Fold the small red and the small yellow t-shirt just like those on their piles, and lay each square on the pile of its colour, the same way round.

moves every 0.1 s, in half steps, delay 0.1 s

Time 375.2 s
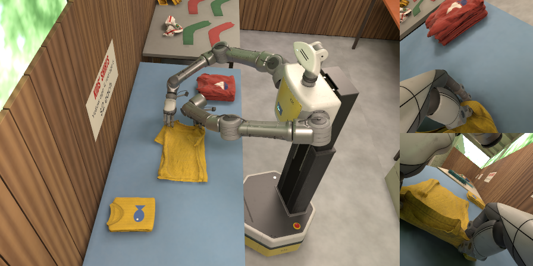C548 R478887616495594466488466407000t518545635i527555636m507555636r488551631e550809689 L520888613502594466503466406000t519448631i526435637m505442636r489447632e554803535

Rt507546472 Lt504467479
Rt507546472 Lt504467479
Rt507546472 Lt504467479
Rt507545473i490472485 Lt504468479
Rt504532483i494482491m499492494r500505501 Lt502480489i495522490m501507495r500495500
Rt500506496i498501498m500505498r500509500 Lt498503499i497507496m502497498r500488500
Rt498489500i499510499m500514500r500514500 Lt497519504i499497499m502490500r500489500
Rt498485500i500512499m500514500 Lt496522504i500497498m502490500r500488500
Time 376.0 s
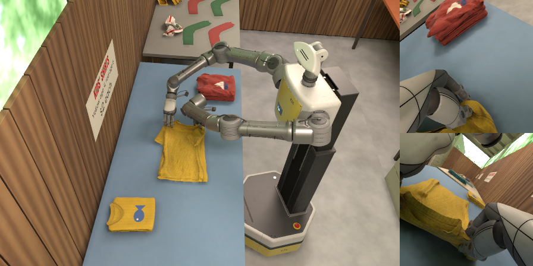C548 R478887616495594466488466407000t518546634i525559636m506558635r488557631e550809689 L520887613502594466503466406000t519449630i525434636m506439635r489440632e554803535

Rt497483501i499512499m500511500r500510500 Lt496521504m501492501
Rt499493500i500506500m500503500 Lt499508501i500497500m500497500
Rt500499500i500501500 Lt500501500m499500500
Rt500499500i500501500m500501500r500504500 Lt500499500i500498501m500499500r500498500
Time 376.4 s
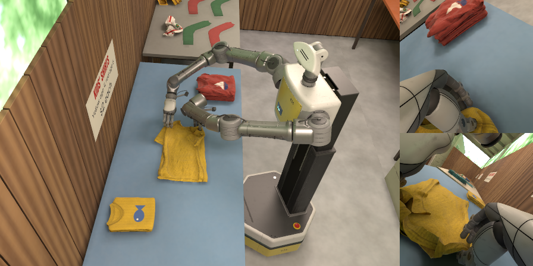C548 R477887616495594466488466407023t515530634i525571635m506570635r488569631e550809689 L520887613502594466503466406024t515471635i525431635m507430635r489431632e554803535

R503496502t499495500i500505500m500505500r500506500 L502496497t500503500i500495500m500495500r500495500
R504492505m500506500r500506500 L503492499t499505500i500494500m500494500r500494500
R503486507503500499500 L503486502r500495500
R504480509r500502500 L503480502504500500500
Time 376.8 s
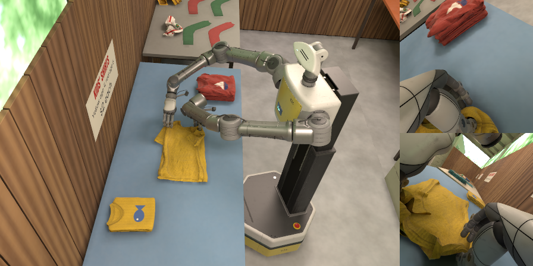C548 R478886616495594466488466407030t515527634i525574635m507574635r488574631e550808689 L520887613502594466503466406029t515472634i525427635m507426635r488426632e554802535

R502476508506500499500 L503476502506498502500
R501470506507500500500 L503470499507498500500
R500458507510500499500 L501460498509498501500
R500448512513500499500 L503450495512494500500
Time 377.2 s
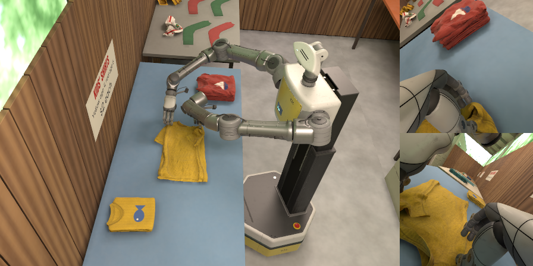C548 R477881619496595471488470405033t515526634i525575635m507576636r488576631e551801692 L520881614502596470504470405033t514474634i525425635m506424635r488424632e552798530

R496440507513500499500e490450501 L505438484514490500500
R494440501514502497500i500501500e488448497 L509434470516488501500
R492448497513506499500e487456494 L513442454513488501500
R493458496510508499500e494468498 L516452441512488500500
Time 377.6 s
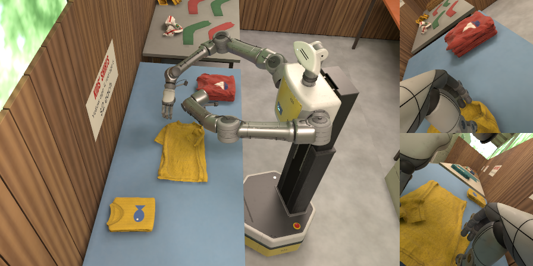C548 R476869621497598480486480403033t515526634i525576635m507576636r488576631e549790693 L521868610502598481512481403033t514474634i525425635m506424635r488424632e549789515

R494464498508510498500 L519460434509490501500
R494470498507510497500t500499500m500501500r500501500 L520464432507490500500t500501500i500499500m500499500r500499500
R493472500506510499500 L519468429506490499500
R494478498504510500500 L522474429506490499500
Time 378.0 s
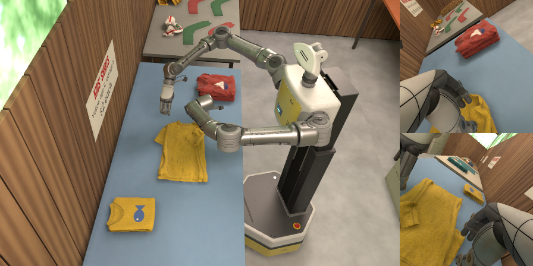C548 R474862621497599486479486403034t514526634i525576635m507576636r488577631e549784693 L525860596502599488520488403034t514474634i525424635m506424635r488423632e549782496

R492480497504510500500 L522478429504492500500
R492480497506508499500 L521482426504492500500
R494482498506508499500 L521486426503490499500
R494482498504510500500 L522488424503490499500e523450441
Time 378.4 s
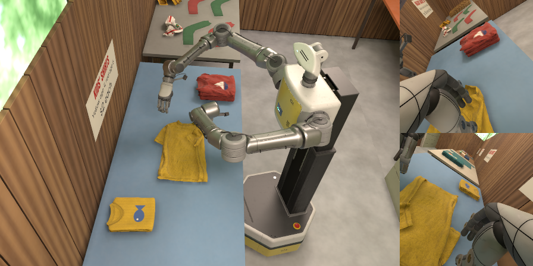C548 R472858621497599490472490405035t514525634i525576635m507577636r488577631e548781692 L529856581502600493527492404035t514475634i525424635m506423635r488423632e554776479

R491482499504510500500 L523490427503490499500e523416460
R492482497504510498500 L523492427503490499500e526414467
R493486496504510498500 L524494425503490499500e530436464
R490484494504508500500 L522494424502490501500e533456455
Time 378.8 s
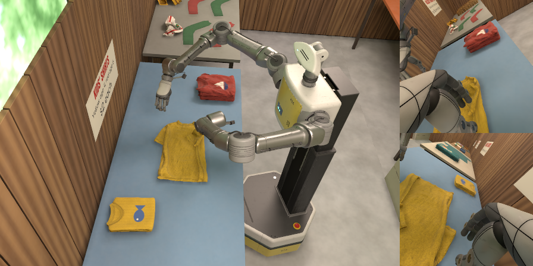C548 R470855621498600493465493406035t514525634i525576635m507577636r488577631e548778692 L533854567502600495533495406035t514475634i525424635m506423635r488423632e558761472

R491486492504508500500 L522496424502492501500e536474447
R489486491503508499500 L524496425503492499500e538484444
R492488490503508499500 L525494428503492499500e539480449
R492488490503508499500 L525496428502492501500e541476455
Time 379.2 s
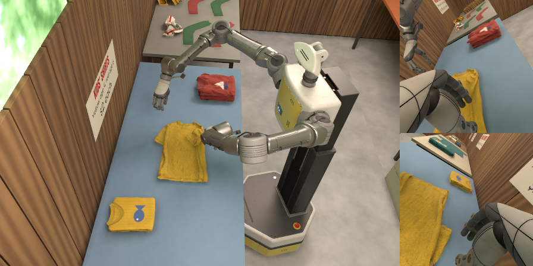C548 R467853620498600496459495409035t514525634i525576635m507577636r488577631e546776690 L538853550502600498540497408035t514475634i525424635m506423635r488423632e567752461

R492488490503508499500 L525496428500492500500e544488450
R492490490503508499500 L523496427500492500500e550502440
R490490486503508499500 L524498425502492501500e557518432
R490490486503508499500 L527498425500492500500e563526427
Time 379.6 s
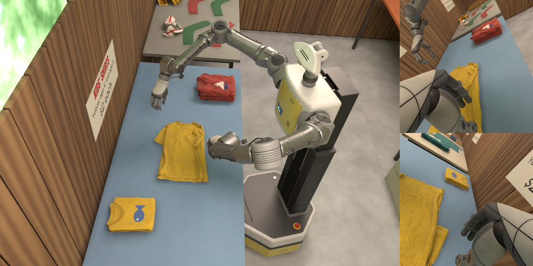C548 R464850618499600498453498412035t514525634i525576635m507577636r488577631e544774687 L543852532501600499546499411035t514475634i525424635m506423635r488423632e581748446

R491492487503508499500 L524498425500492500500e568528430
R493494488502508501500 L524500430500492500500
R493496488500508500500 L523500439500494500500
R494496491500506500500 L518498450500496500500
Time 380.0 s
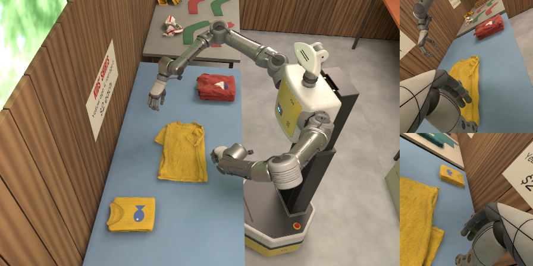C548 R462849615500600500448500414035t514525634i525576635m507577636r488577631e543773686 L547852518500600500551500414035t514475634i525424635m506423635r488423632e593751435

R497498493 L513498461
R498498496500502500500 L510498473500498500500
L506500487
hold
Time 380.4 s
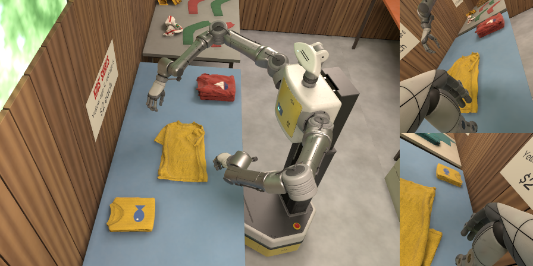C548 R460849613500600500446500416035t514525634i525576635m507577636r488577631e542773684 L550852508500600500553500415035t514475634i525424635m506423635r488423632e604755428

L502498501
hold
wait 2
L502498501
L501498503
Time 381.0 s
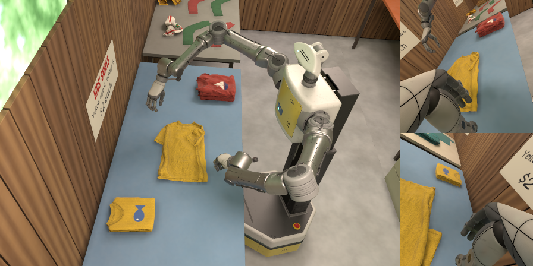C548 R460849614500600500446500416035t514525634i525576635m507577636r488577631e542773684 L550852508500600500553500415035t514475634i525424635m506423635r488423632e603755428

hold
hold
R506498499 L502500501
R512500496500502500500 L498502503500496500500
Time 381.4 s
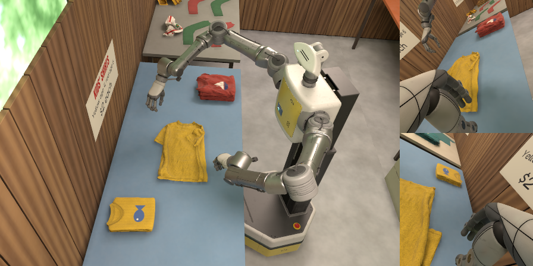C548 R460849614500600499446500416035t514525634i525576635m507577636r488577631e542773684 L550852509500600500553500415035t514475634i525424635m506423635r488423632e603755428

R521504492500504500500 L493506507500492500500
R534506488500506500500 L488510511500488500500
R543510485502506501500 L482516517500484500500t500499500i500501500m500501500r500501500
R552516481500508500500 L477522525500480500500
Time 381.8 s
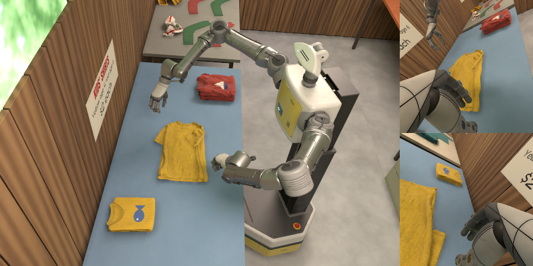C548 R467851611500600500442500418035t514525634i525576635m507577636r488577631e544772687 L546855511501600501560500420035t514475634i525424635m506424635r488423632e595750434

R558522480500508500500 L476522527500478500500e393406631
R553524484499508502500 L474518522499478502500e429458585
R547522485497506501500 L475520513499478502500e470516521
R546520480498506499500t500501500m500499500r500499500 L478526505499480502500r500501500e482540495
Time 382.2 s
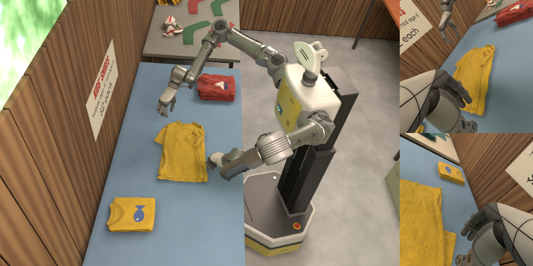C548 R478856608499600499438499422035t514525634i525576635m507577636r488577631e547775691 L540859516501600501573500431033t514474634i525425635m506424635r488424632e580740452

R551526476500508500500 L477530507499478502500e472540506
R553534480500508500500 L473534516499474502500e462536523
R553542484500508500500 L471538524499472502500e457540530
R553544484500508500500 L471540524499472502500t500499500e459546526
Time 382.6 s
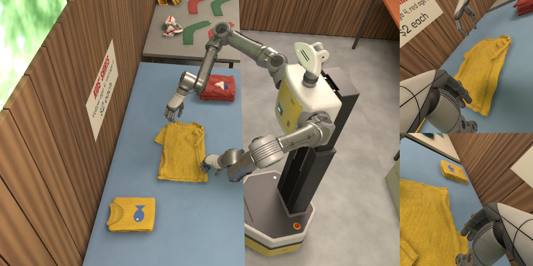C548 R489864603500600500433500426034t515526634i525576635m507576636r488576631e549783693 L534867519501600500584499446033t514474634i525425635m506424635r488425632e573747456

R551544483500508500500 L470540521502472501500i500501500m500501500e464554522
R550546482498508499500 L471542519502472501500e470562514
R545548481498508499500 L471542519501472503500e474568507
R543550485500508500500 L469542518499472502500e479574503
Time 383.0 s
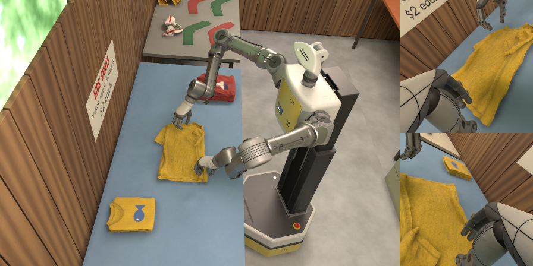C548 R499874600500600499428500431034t515526634i525576635m507576636r488576631e551794694 L526876523501600500594499465032t515473634i525425635m506425635r488425632e566758460

R539554487500506500500 L473546516500472500500e483582504
R530556491500504500500 L481548514502478501500e492586495
R518554495 L490546508501488503500e501582484
R508546495 L499542502e506572483
